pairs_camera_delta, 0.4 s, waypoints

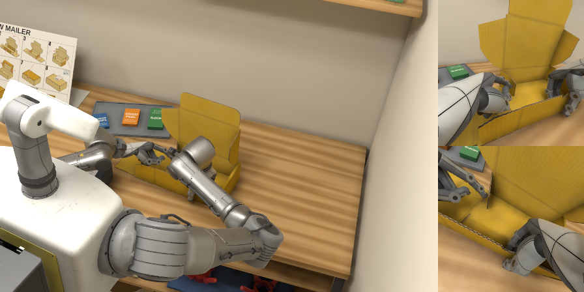R -81 156 1760, -29 86 42, 44 -27 86, 13, tips 15 32 135, 23 60 132, 6 61 130, -11 62 129. L -198 82 1804, 54 79 30, -50 59 -63, 0, tips 27 -85 102, 31 -117 131, 6 -44 71, -11 -41 63. Base. Camera 2111, 6 -74 -67

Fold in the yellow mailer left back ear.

R: position x=-1 y=+12 z=+6 rotation rx=-1.0 ry=-0.5 rz=+0.9 grip=+9 thumb thumb_x=+0 thumb_y=+1 thumb_z=+0 index index_x=+1 index_y=+10 index_z=+3 middle middle_x=+1 middle_y=+10 middle_z=+5 ring ring_x=+0 ring_y=+5 ring_z=+2 | L: position x=+61 y=-8 z=+21 rotation rx=+9.5 ry=-8.0 rz=+1.4 thumb thumb_x=+0 thumb_y=+0 thumb_z=+1 index index_x=+0 index_y=+1 index_z=+0 middle middle_x=+0 middle_y=+0 middle_z=-1 ring ring_x=+0 ring_y=+0 ring_z=+1 | base forward=+0 left=+0 turn_left=+0.0
